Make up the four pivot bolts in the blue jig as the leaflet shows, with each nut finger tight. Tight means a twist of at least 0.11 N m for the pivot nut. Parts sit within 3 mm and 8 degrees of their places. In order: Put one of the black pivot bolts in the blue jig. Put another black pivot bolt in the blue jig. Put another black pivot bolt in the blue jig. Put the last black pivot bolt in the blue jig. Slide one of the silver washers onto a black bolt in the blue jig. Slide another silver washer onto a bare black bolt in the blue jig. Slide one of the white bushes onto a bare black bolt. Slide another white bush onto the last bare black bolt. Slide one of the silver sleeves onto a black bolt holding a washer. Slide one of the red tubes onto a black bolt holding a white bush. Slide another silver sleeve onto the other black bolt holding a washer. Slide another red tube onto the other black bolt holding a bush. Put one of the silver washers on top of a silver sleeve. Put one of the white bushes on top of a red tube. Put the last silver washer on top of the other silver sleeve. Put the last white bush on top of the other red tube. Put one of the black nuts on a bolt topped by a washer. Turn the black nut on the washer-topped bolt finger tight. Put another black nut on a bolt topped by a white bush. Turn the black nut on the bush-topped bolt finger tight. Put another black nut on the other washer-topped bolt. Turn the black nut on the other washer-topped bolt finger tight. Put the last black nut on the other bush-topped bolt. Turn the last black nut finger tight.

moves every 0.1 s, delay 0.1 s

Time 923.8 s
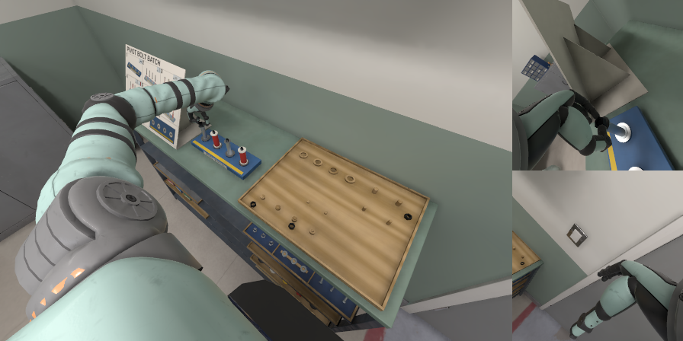C551 R627519247500600500565500576080t513490603i518589604m503590605e611518169 L443622412500600500592500461007t514476590i515448591m505464562e424561343 E540547

hold
L500498499500516500500t501493498i501506498m500500497
L499498500500539500500m500500497e474482487
L499498500500551499500
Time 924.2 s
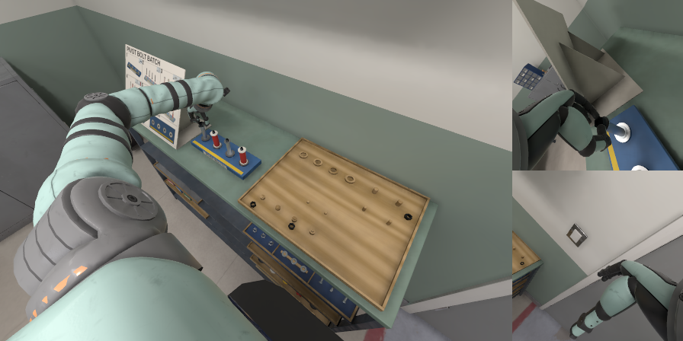C551 R627519247500600500565500576080t513490603i518589604m503590605e611518169 L443623413499600499578500437006t515475590i515449591m506464558e418557340 E540547

L500499499500554499500m500500497
L500499499500555499500i501506497
L501499499500555499500
L501499500500550499500m500500498
